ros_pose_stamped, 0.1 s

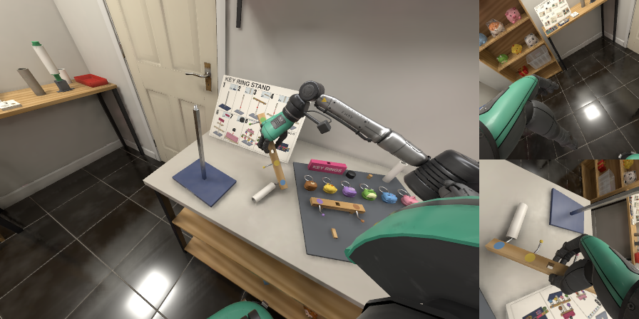R 504 -367 928, 26 -27 -93, 11 96 -24, 20, tips 16 29 124, 23 65 125, 6 64 125, -10 43 56, -22 42 51. L 253 462 1177, 11 -17 -98, -82 -57 1, 96, tips 15 12 123, 21 -106 124, 4 -106 125, -13 -107 122, -28 -104 102. Base. Head -26 34. Camera 146 -39 1278, 65 -36 -67, -43 -90 7
right_pose: {position: {x: 0.5044, y: -0.3674, z: 0.9285}, orientation: {x: 0.040, y: 0.981, z: -0.130, w: 0.137}}
right_gripper: {position: 0.0199}
right_thumb: {thumb_x: 0.0162, thumb_y: 0.0294, thumb_z: 0.1244}
right_index: {index_x: 0.0232, index_y: 0.0647, index_z: 0.1251}
right_middle: {middle_x: 0.0058, middle_y: 0.0639, middle_z: 0.1248}
right_ring: {ring_x: -0.0101, ring_y: 0.0432, ring_z: 0.0556}
right_little: {little_x: -0.0219, little_y: 0.0416, little_z: 0.0509}
left_pose: {position: {x: 0.2528, y: 0.4625, z: 1.1773}, orientation: {x: 0.882, y: -0.460, z: 0.088, w: 0.049}}
left_gripper: {position: 0.0960}
left_thumb: {thumb_x: 0.0150, thumb_y: 0.0120, thumb_z: 0.1231}
left_index: {index_x: 0.0211, index_y: -0.1057, index_z: 0.1242}
left_middle: {middle_x: 0.0040, middle_y: -0.1062, middle_z: 0.1253}
left_ring: {ring_x: -0.0126, ring_y: -0.1069, ring_z: 0.1215}
left_little: {little_x: -0.0281, little_y: -0.1044, little_z: 0.1022}
base: {forward: 0.0000, left: 0.0000, turn_left: 0.000}
head: {pan: -0.453, tilt: 0.595}

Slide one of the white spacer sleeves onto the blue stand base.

right_pose: {position: {x: 0.5049, y: -0.3626, z: 0.9283}, orientation: {x: 0.033, y: 0.979, z: -0.149, w: 0.138}}
right_gripper: {position: 0.0051}
right_thumb: {thumb_x: 0.0188, thumb_y: 0.0594, thumb_z: 0.1124}
right_index: {index_x: 0.0216, index_y: 0.0487, index_z: 0.1192}
right_middle: {middle_x: 0.0053, middle_y: 0.0502, middle_z: 0.1188}
right_ring: {ring_x: -0.0103, ring_y: 0.0435, ring_z: 0.0553}
right_little: {little_x: -0.0214, little_y: 0.0416, little_z: 0.0509}
